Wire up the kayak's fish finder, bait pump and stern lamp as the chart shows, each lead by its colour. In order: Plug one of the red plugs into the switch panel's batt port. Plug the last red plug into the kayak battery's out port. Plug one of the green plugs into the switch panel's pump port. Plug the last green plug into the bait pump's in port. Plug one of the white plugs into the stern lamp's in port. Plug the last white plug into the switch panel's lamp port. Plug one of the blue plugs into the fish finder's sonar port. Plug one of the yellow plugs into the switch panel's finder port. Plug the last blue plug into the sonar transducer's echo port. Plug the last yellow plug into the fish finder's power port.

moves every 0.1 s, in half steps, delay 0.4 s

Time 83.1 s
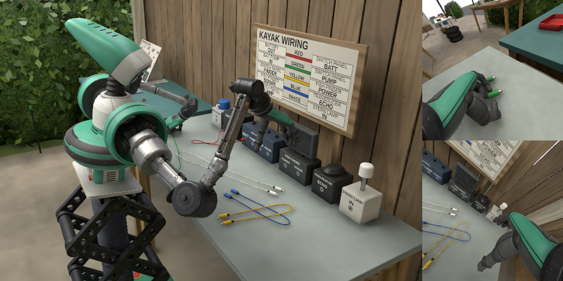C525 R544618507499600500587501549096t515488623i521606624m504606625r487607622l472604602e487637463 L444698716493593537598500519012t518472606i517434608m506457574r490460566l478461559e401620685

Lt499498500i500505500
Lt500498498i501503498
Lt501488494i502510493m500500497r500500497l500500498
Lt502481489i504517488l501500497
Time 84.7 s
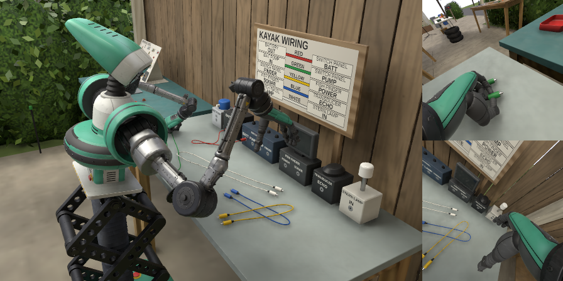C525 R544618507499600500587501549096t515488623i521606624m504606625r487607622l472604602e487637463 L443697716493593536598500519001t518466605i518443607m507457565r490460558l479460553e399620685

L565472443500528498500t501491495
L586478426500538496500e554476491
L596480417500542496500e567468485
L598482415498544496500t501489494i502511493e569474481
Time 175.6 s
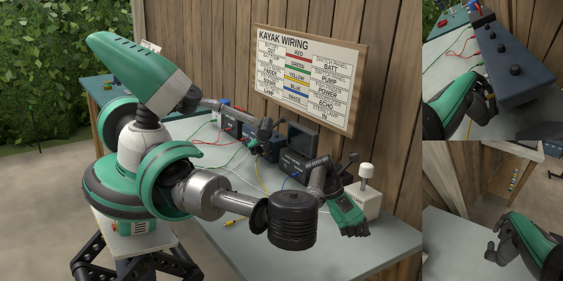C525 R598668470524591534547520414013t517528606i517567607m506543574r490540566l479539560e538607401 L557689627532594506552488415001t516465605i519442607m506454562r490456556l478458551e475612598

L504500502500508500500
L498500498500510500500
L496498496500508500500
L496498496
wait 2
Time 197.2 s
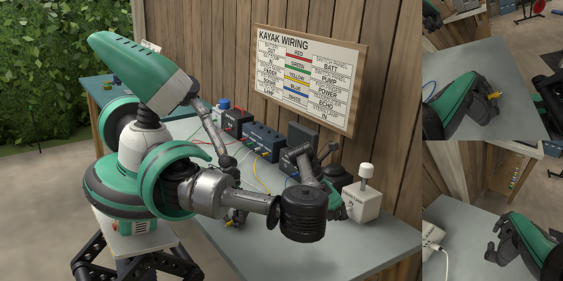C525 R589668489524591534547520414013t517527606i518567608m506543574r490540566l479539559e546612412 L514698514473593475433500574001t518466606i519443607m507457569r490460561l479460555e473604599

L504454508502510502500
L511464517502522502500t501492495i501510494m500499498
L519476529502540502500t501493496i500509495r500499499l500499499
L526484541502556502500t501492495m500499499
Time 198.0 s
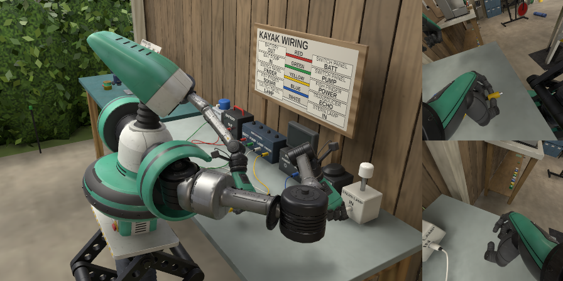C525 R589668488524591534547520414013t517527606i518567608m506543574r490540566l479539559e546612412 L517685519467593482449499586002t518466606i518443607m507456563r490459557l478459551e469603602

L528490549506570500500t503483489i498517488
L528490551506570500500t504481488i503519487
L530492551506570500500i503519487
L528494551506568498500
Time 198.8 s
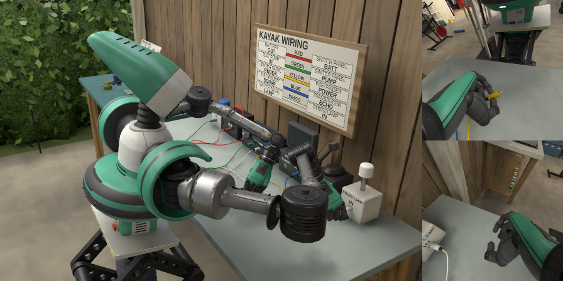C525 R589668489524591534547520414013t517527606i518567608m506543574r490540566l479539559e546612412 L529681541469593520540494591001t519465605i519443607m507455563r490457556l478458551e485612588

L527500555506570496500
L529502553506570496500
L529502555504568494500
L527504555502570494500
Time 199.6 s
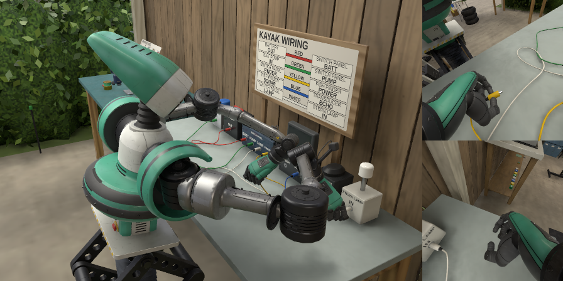C525 R589668488524591534547520414013t517527606i518567608m506543574r490540566l479539559e546612412 L541681563504593537597488520001t519465605i519443607m507455563r490457556l478458551e492610576

L527508557500568494500
L527510557498568496500e466500550
L527512557496568496500
L527514553496566498500
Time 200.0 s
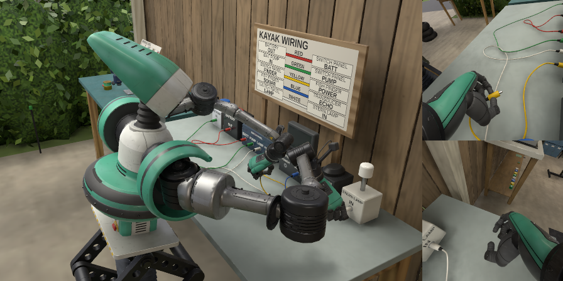C525 R589668489524591534547520414013t517527606i518567608m506543574r490540566l479539559e546612412 L547683574523592530595485472001t519465605i519443607m507455563r490457556l478458551e490606579

L524510549498560496500
L520508537498548498500
L511504523498530498500
L506500510500514498500
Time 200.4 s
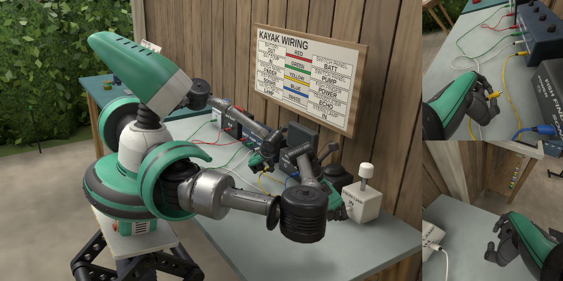C525 R589668488524591534547520414013t517527606i518567608m506543574r490540566l479539559e546612412 L552685584535592516575482436001t519465605i519443607m507455563r490457556l478458551e484604588

L502500504t500485492i503516489m500499499r500499499
Lt499490494i502512492m500499498r500499498l500499499
Lt499494497i502509495
Lm500501500
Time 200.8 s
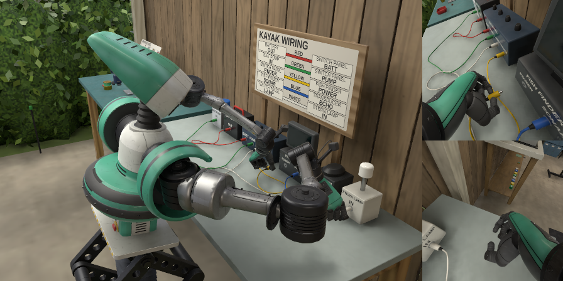C525 R589668489524591534547520414013t517527606i518567608m506543574r490540566l479539559e546612412 L557686591540592501548480414001t519465605i519443607m507455563r490457556l478458551e478603594

Lm500500501r500500501
hold
hold
L506502502500498500500
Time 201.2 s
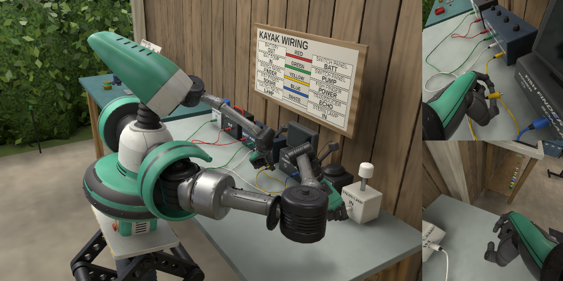C525 R589668488524591534547520414013t517527606i518567608m506543574r490540566l479539559e546612412 L557686592540592501547480414002t517466606i523443607m507454561r490457555l478457550e478603595

L514506507500494500500
L529514515500488500500
L539520520500484500500t502493496l500501501
L539516520500486500500t502492495i500510494
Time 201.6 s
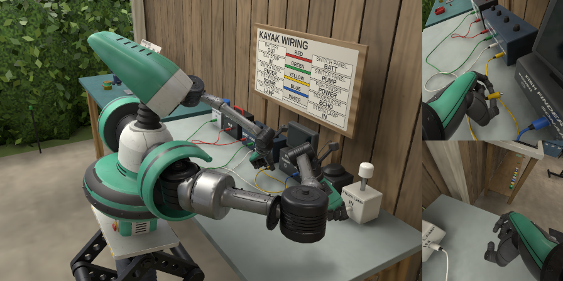C525 R589668489524591534547520414013t517527606i518567608m506543574r490540566l479539559e546612412 L557686592540592501547480414002t517466606i521443607m507454562r490457556l478457550e478603595

L533508518500490498500t502489493i500512492
L525502515t502487492i501514491
L521500511t502488493i500513491
L516498507t502492496i500509495r499500499l501500499
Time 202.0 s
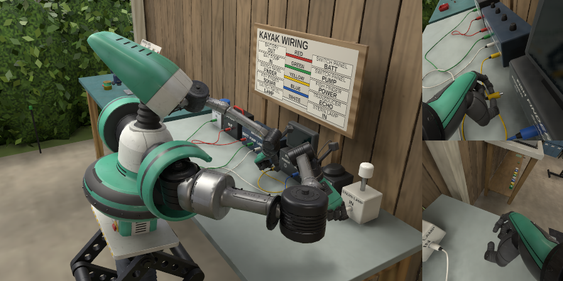C525 R589668489524591534547520414013t517527606i518567608m506543574r490540566l479539559e546612412 L563690595540592504554480418002t518466606i521443607m507454562r490457556l478458551e482607591

L514496507t502493496i501508495
L512496503t501493496e504514496
L508496502500498500500e504514496
L504496504t502491495i501511494l500500501e502510498
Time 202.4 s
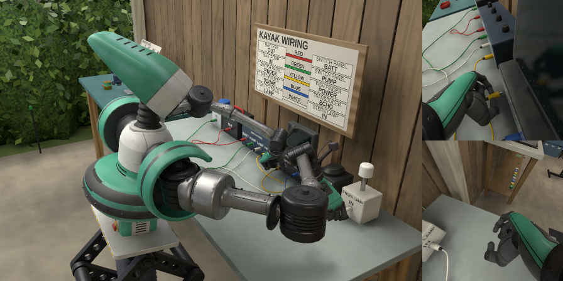C525 R589668489524591534547520414013t517527606i518567608m506543574r490540566l479539559e546612412 L568690598540591505557480420002t518466606i520443607m507454562r490457556l478458551e486611587

L506494504500498500500t502488493i502513492r500500501
R500500500 Lt503486492i503515491
Lt503484491i504516489
Lt503482489i504518487
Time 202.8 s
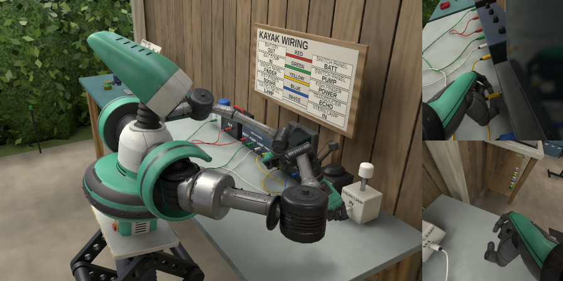C525 R589668488524591534547520414013t517527606i518567608m506543574r490540566l479539559e546612412 L570690598540592505557480421002t518466606i519443607m507454562r489457555l478458550e487613585

Lt503481488i504519486
Lt504478487i505521486
L504498506500498500500
L508498508500494500500
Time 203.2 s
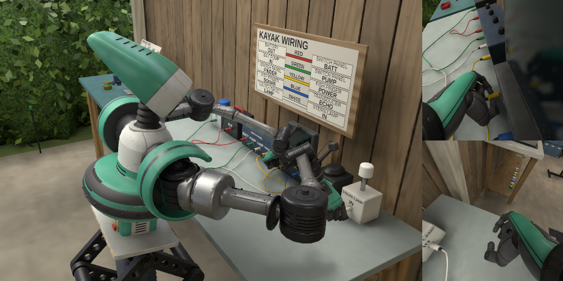C525 R589668488524591534547520414013t517527606i518567608m506543574r490540566l479539559e546612412 L571689598540592506558480421002t518466605i519443607m507454562r490457556l478458551e487614585

L512498507500494500500
L514498509500494500500
L517498511500496500500
L519498513
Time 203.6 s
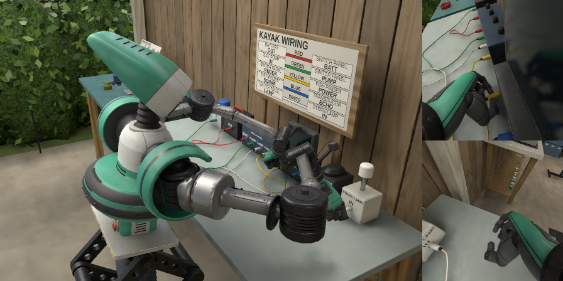C525 R589668488524591534547520414013t517527606i518567608m506543574r490540566l479539559e546612412 L571689598539592506558480421002t518465606i518443608m507454562r490457556l478458551e487614585

L519498513t504479487i505522485
hold
hold
hold
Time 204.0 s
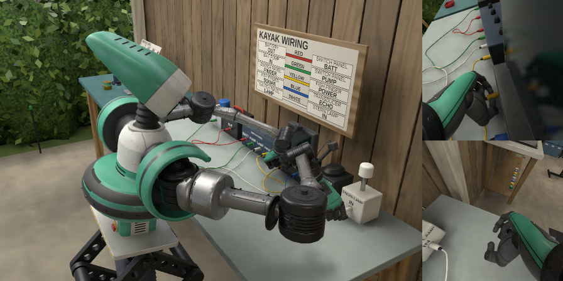C525 R588668488524591534547520414013t517527606i518567608m506543574r490540566l479539559e546612412 L571689599538592507561480424001t516465605i518443608m507454562r490457556l478458551e489615582

hold
L506500504502504500500
L502500502502506500500
L498500500500508498500
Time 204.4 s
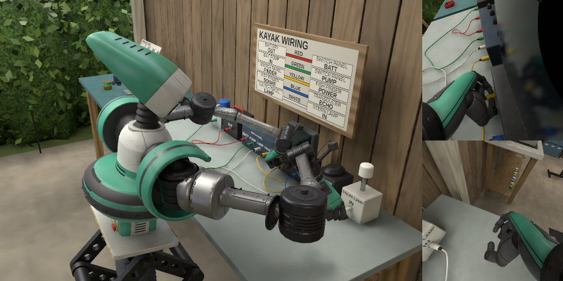C525 R589668488524591534547520414013t517527606i518567608m506543574r490540566l479539559e546612412 L572689600539592507561480424001t515465605i518442608m507454562r490457556l478458551e489616581

L494498498500508498500
L494498496
Lt504480487i505520486r500500499
Li505521485
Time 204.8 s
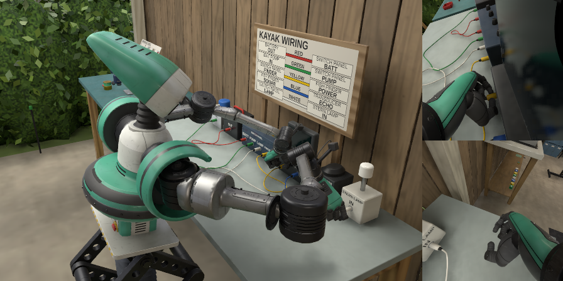C525 R589668488524591534547520414013t517527606i518567608m506543574r490540566l479539559e546612412 L572689600539592507559481422001t515465606i518443608m507454562r490457556l478458551e489615582

Lt503478485i505521484
hold
L498498500
hold
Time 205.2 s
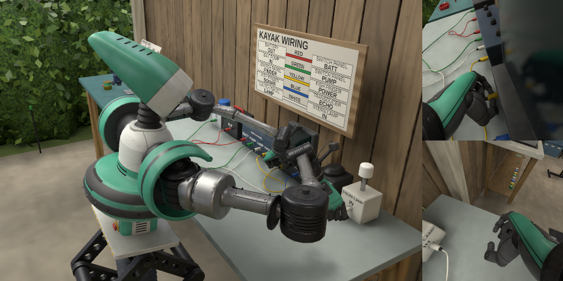C525 R589668489524591534547520414013t517527606i518567608m506543574r490540566l479539559e546612412 L572689599540591506557480420001t517465606i518443608m507454562r490457556l478458551e487614585

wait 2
Lt502486492i503514492
Lt500497499i500503499
Lt500501500i500499500
L498500498t500502500i500499500
Lt500502499i500499499
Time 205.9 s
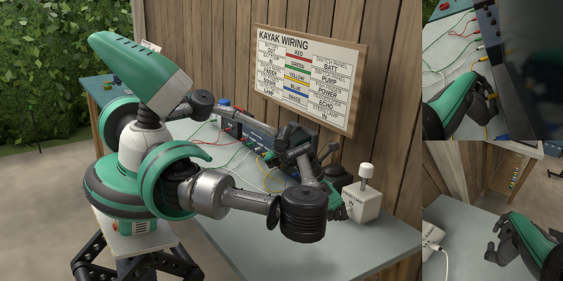C525 R589668488524591534547520414013t517527606i518567608m506543574r490540566l479539559e546612412 L572689599540592506557480420001t517465606i518443608m507454562r490457556l478458551e487614585

Lt500502500i500498499
Lt500507501i499492499m500501503r500502502l501501502
Lt500506500i499491499m500501506r500501504l500501503
Lt500503500i499495500r501503505l501502506
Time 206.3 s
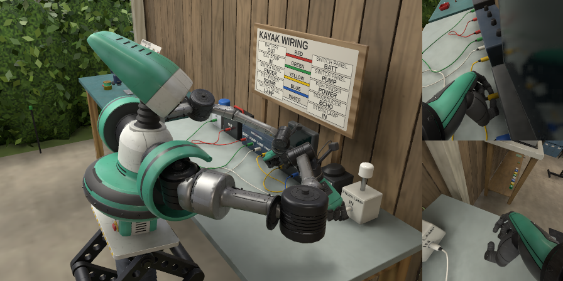C525 R589668488524591534547520414013t517527606i518567608m506543574r490540566l479539559e546612412 L571689599540591506557480420004t517467607i518441609m507454562r490457556l478458551e487614585

Lt501500499m500500506r500501506
Lt501499500m500500505r500500504l500500503
Lm500501505r500499503l500500502
L500494500r500500502
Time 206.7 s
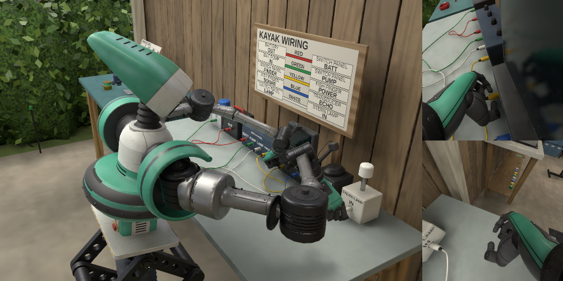C525 R589668488524591534547520414013t517527606i518567608m506543574r490540566l479539559e546612412 L571689599540591506557480420013t516473607i517434607m507455565r490459558l478459553e487614585

L500484500r500500502l501500501
L492470496m500500501l501500501
L477456489r500500501
L459452478
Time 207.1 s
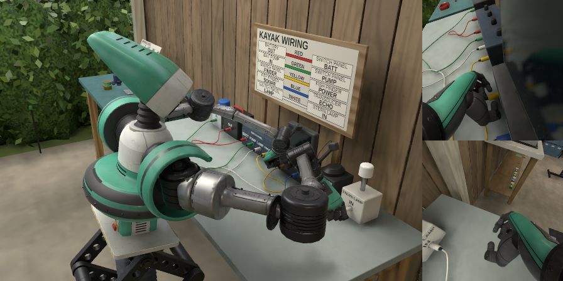C525 R589668488524591534547520414013t517527606i518567608m506543574r490540566l479539559e546612412 L571689599540591506557480420014t517473606i517433608m507456571r490459563l478460557e487614585

L438462469
L426468462
L426458462
L432446463
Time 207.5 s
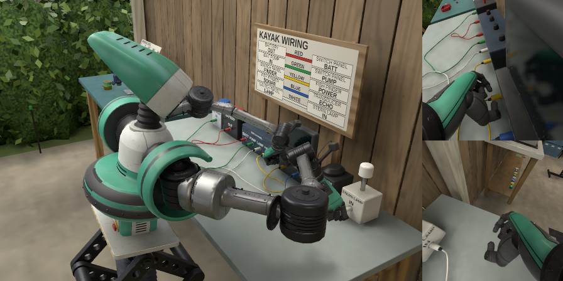C525 R589668488524591534547520414013t517527606i518567608m506543574r490540566l479539559e546612412 L570684598540591506557480420013t517473607i517433608m507457574r490459565l479460559e485610587

L436442465
L445448471
L463464480
L482482491
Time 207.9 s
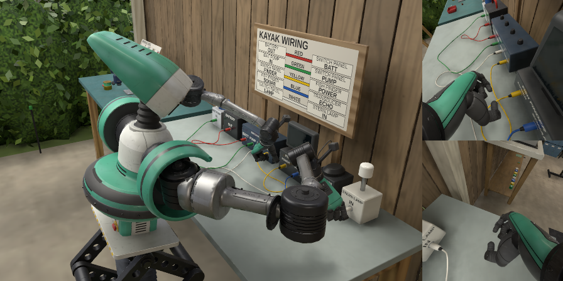C525 R589668488524591534547520414013t517527606i518567608m506543574r490540566l479539559e546612412 L557676591541591506557480420013t517473607i517433608m507457574r490460566l479461559e477602595

L494494496
hold
hold
hold
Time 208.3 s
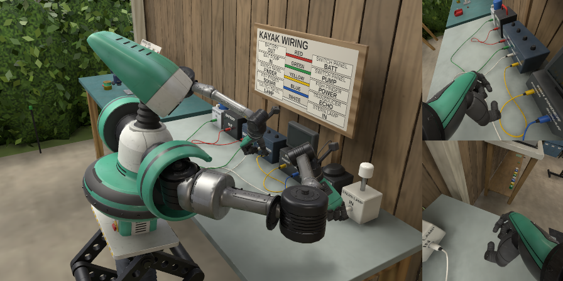C525 R589668488524591534547520414013t517527606i518567608m506543574r490540566l479539559e546612412 L546666585541591506557480420013t517473607i517433608m507457574r490460566l479461559e470596599

hold
hold
hold
hold
